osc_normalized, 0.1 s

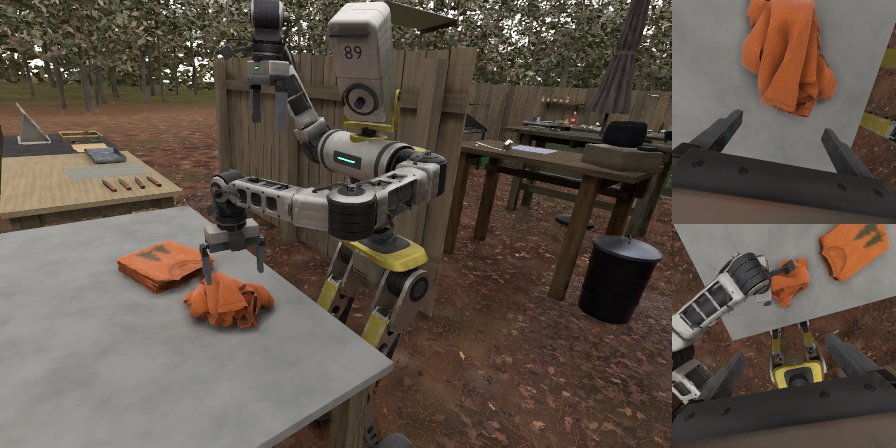R 342 -6 1266, 0 0 -100, 0 -100 0, 110. L 449 33 926, -3 -2 -100, -99 10 3, 110. Base. Camera 733 772 1347, -57 -74 -35, -80 60 6

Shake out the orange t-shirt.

[0.000, 0.000, 0.000, 0.000, 0.000, 0.000, -1.00, 0.005, -0.009, 0.003, 0.011, -0.013, -0.003, -1.00, 0.000, 0.000, 0.000]
